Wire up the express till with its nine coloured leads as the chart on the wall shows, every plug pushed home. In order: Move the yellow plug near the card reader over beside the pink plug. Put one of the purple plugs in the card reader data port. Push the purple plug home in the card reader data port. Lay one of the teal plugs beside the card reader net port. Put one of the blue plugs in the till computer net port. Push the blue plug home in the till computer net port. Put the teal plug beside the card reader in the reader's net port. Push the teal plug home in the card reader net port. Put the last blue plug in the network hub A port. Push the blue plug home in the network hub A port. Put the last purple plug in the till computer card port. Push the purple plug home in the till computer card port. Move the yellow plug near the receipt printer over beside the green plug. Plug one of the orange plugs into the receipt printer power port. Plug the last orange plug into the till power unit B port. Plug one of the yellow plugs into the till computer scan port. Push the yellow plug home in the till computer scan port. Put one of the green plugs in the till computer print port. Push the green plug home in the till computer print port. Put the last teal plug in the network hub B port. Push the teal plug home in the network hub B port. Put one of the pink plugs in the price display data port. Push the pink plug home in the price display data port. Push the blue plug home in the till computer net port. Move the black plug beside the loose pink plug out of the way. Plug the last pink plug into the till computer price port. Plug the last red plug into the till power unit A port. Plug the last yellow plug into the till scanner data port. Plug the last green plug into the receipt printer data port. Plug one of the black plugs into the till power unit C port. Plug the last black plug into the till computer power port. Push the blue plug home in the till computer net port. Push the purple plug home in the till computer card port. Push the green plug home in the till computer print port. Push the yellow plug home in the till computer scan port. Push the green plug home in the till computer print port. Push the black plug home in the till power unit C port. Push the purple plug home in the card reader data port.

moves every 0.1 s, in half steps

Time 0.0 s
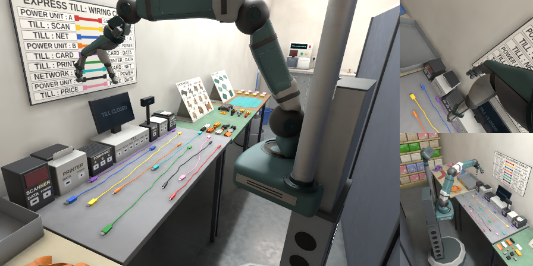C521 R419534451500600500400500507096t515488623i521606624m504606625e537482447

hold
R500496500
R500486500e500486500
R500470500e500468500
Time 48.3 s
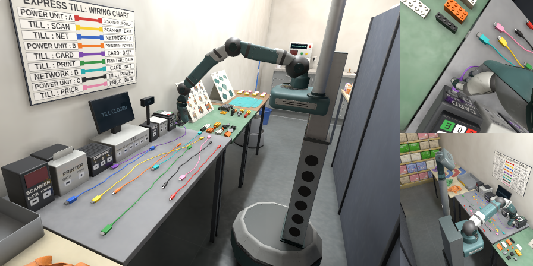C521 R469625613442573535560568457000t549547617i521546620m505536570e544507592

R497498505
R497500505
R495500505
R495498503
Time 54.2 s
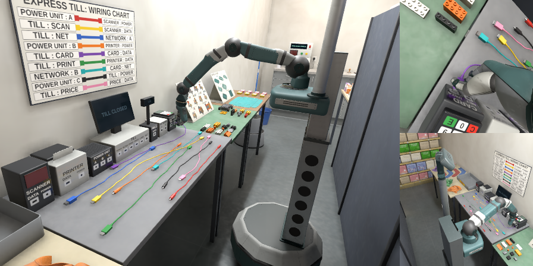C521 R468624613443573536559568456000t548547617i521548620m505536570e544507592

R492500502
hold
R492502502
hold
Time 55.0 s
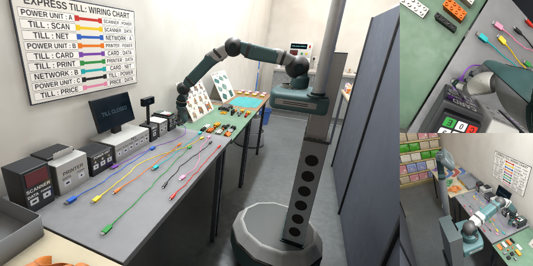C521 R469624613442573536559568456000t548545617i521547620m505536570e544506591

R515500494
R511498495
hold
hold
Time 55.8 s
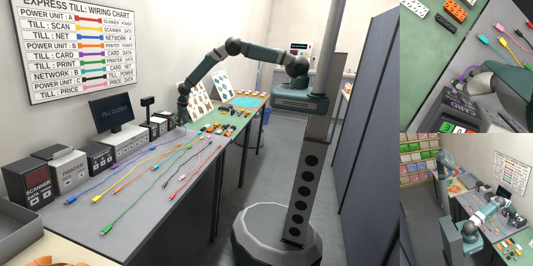C521 R470625613442573535559568457000t548544618i521546620m505536570e544506591

R493500504
R494498501
R494500501
R494500501
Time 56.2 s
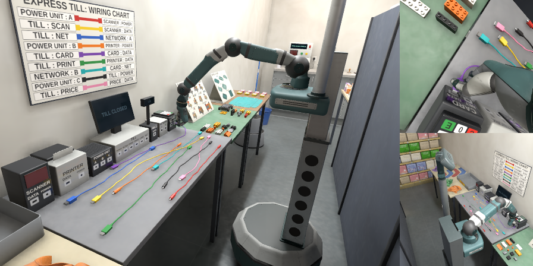C521 R469625613442573535559568457000t548545618i521547620m505536570e544507592

R494498501
R494498501
R494498501500498502500
R495500503
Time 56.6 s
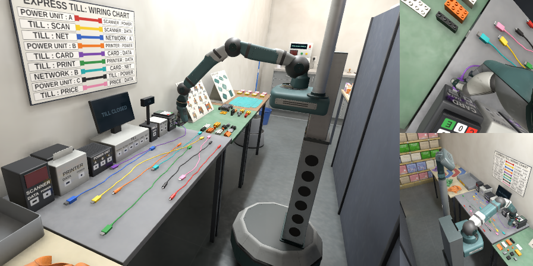C521 R468625613442573535559568457000t548546617i521547620m505536570e544507592

hold
R495498503
hold
hold
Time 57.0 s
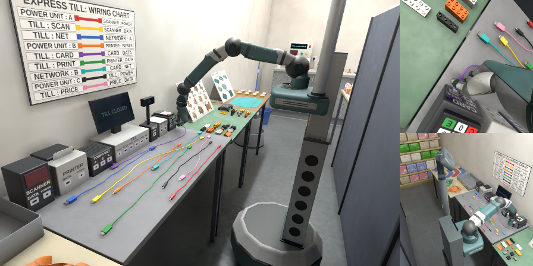C521 R468625613441573535559568457000t548546617i521548620m505536570e544507592

hold
R494498501
hold
hold
hold
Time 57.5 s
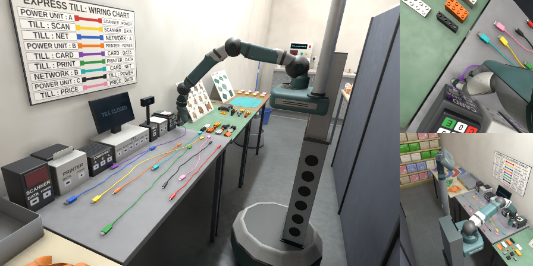C521 R468625613441573535559568457000t548546617i521548620m505536570e544507592

R492498500500502500500
R491498498500504500500
R492498500
hold
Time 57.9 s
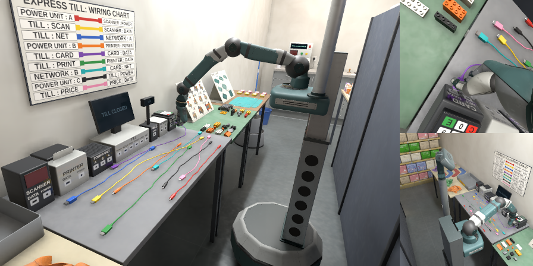C521 R468624613442573536559568456000t548547617i521548620m505536570e544507591

R495500505
R496500507
hold
hold
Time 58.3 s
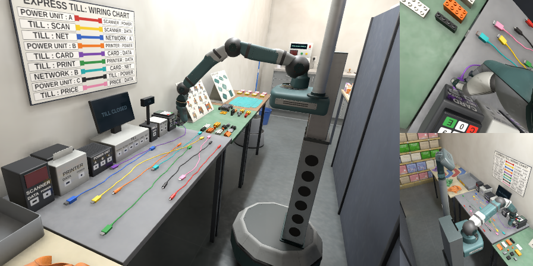C521 R468624613442573536559568456000t548546617i521548620m505536570e544507592

R492498502
R491498498
hold
R494500501
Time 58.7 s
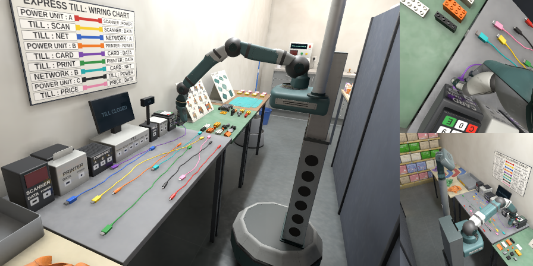C521 R468624613442573536559568456000t548547617i521548620m505536570e544507591

hold
R495500503
hold
R495500503
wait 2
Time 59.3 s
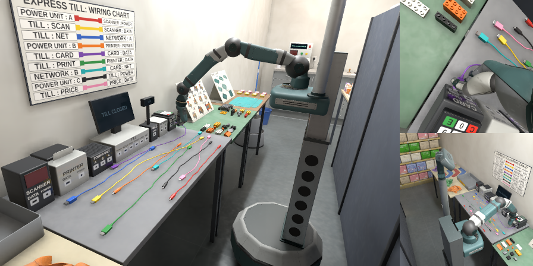C521 R468624613442573536559568456000t548547617i521548620m505536570e544507592

hold
R493500504
hold
R493500504
R491500504
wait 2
R490500502
hold
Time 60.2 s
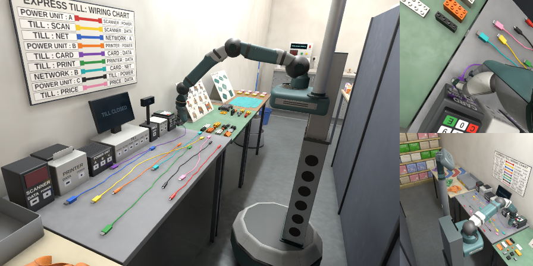C521 R468624613442573536559568456000t548547617i521549621m505536570e544508592

R490500502
hold
R491500504
hold
hold
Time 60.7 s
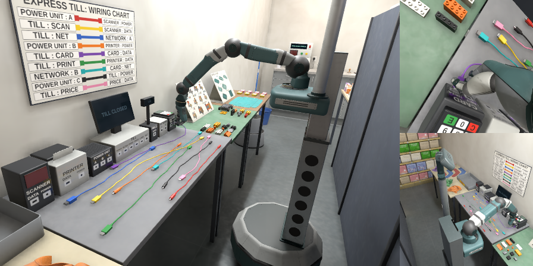C521 R467624614443573536559568456000t548547617i521549621m505536570e544508592

R494502501
R498502500
R498502499
R495502497
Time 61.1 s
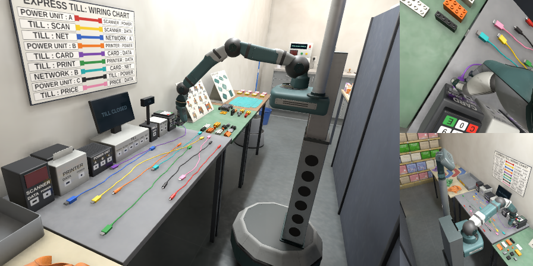C521 R468624613442573536558568456000t548546617i521548620m505536570e544507592

hold
R494500500
R495500503
R498500507
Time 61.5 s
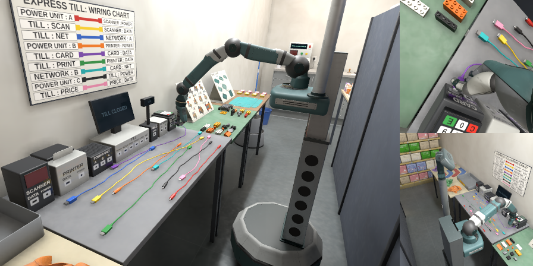C521 R468624613442573536559568456000t548547617i521548620m505536570e544508592

R498498507
R495496505
R494496501
R491498498
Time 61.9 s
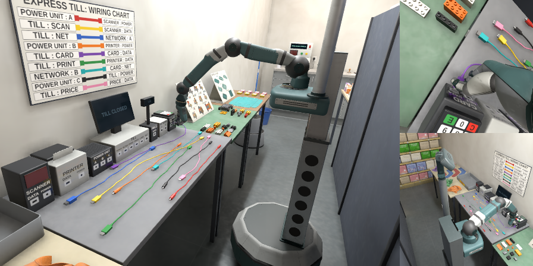C521 R467624613442573536559568456000t548547617i521549621m505536570e544507592

R491500498
hold
R495502503
R496502507
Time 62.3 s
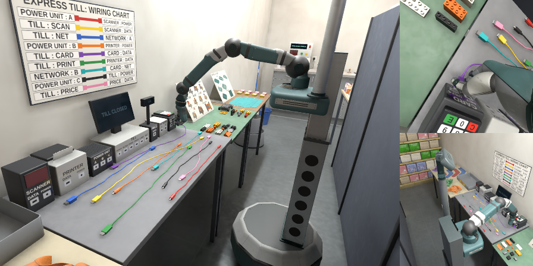C521 R467624614442573536559568456000t548547617i521549621m505536570e544508592

hold
hold
R493500504
R492500502
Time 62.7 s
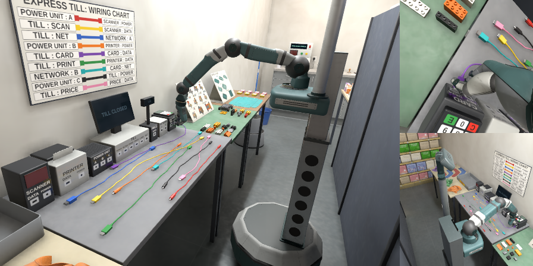C521 R467624614442573536559568456000t548547617i521549621m505536570e544508592

hold
hold
R500502500
R507500496
R513500495
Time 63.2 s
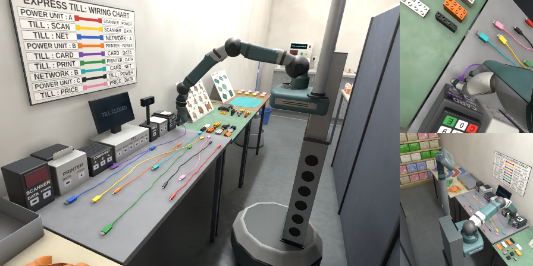C521 R468624613442573536559568456000t548545617i521548620m505536570e544507592

R515500494
R511500495
hold
hold
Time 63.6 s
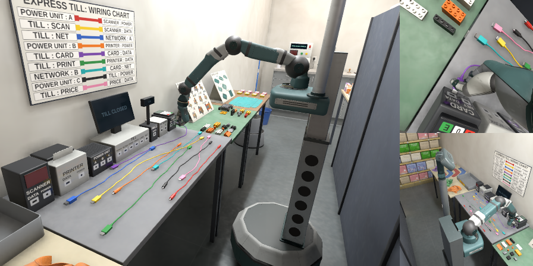C521 R470624612442573536559568456000t548544618i521546620m505536570e544505591

hold
hold
hold
R497502503500498500500
R493504506500496500500
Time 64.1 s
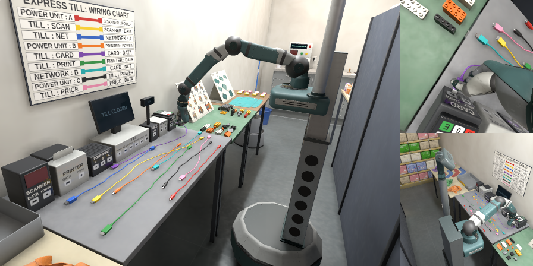C521 R470624613441573535559568457000t548544618i521546620m505536570e544505591

R491504506
R493500504
R494498501
R495498503
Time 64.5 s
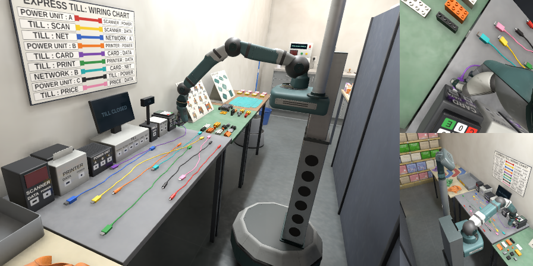C521 R468625613441573535559568457000t548545618i521547620m505536570e544507592

R495500503
R495500503
hold
R495498503
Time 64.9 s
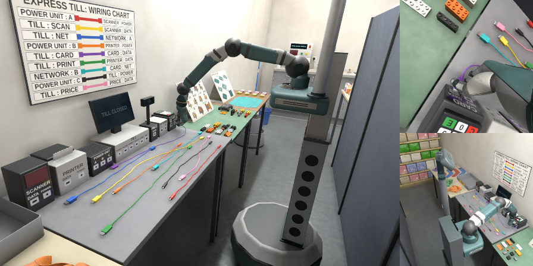C521 R468625613442573535559568457000t548545617i521547620m505536570e544507592

R494498501
hold
R494498500
R494498501
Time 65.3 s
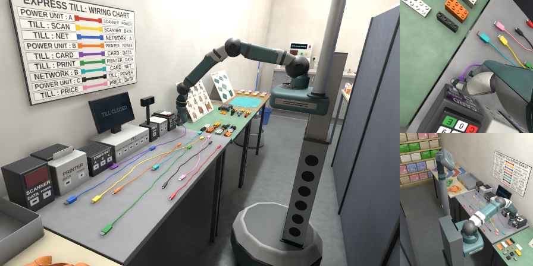C521 R468624613442573535559568457000t548546617i521548620m505536570e544507592

hold
hold
hold
R494498501
R494498500
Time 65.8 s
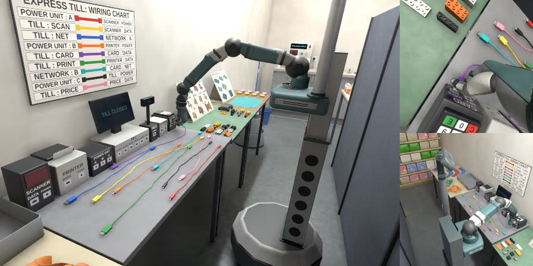C521 R468624613442573535559568457000t548546617i521548620m505536570e544507592

hold
hold
R495498503
R496498507
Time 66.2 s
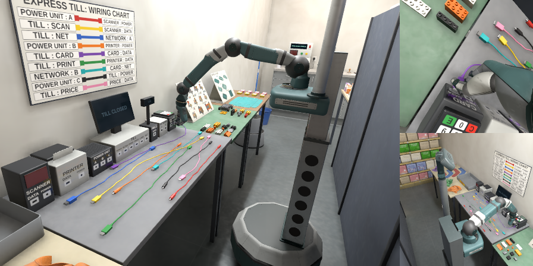C521 R468624613442573535559568457000t548546617i521548620m505536570e544507592

hold
hold
R494500501
R491500498
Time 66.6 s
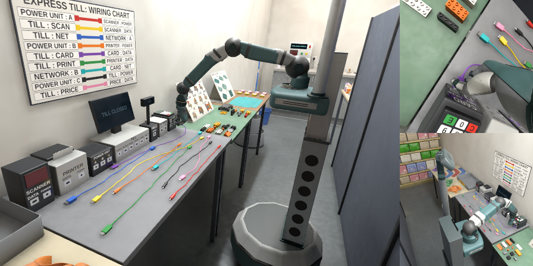C521 R468624614442573535559568457000t548546617i521548620m505536570e544507592

hold
hold
R495500503
hold
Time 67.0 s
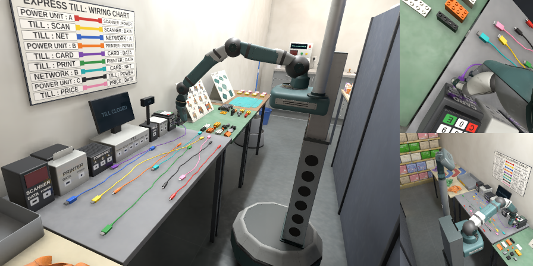C521 R468624614442573535559568457000t548547617i521548620m505536570e544507592

R495500503
hold
hold
R494500500
hold
